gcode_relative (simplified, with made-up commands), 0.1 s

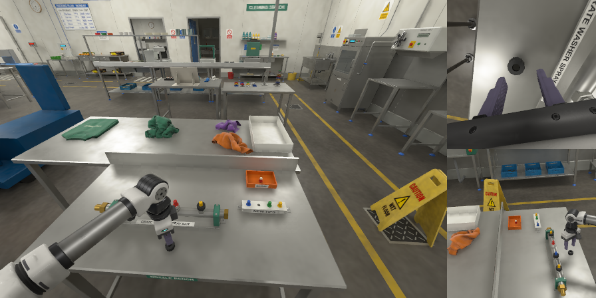R 566 220 68, 0 0 -100, 86 51 0, 48. Base. Camera 258 6 633, 83 5 -55, 6 -100 0

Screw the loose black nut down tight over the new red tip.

G91 G1 X-1.6 Y0.2 Z-2.6
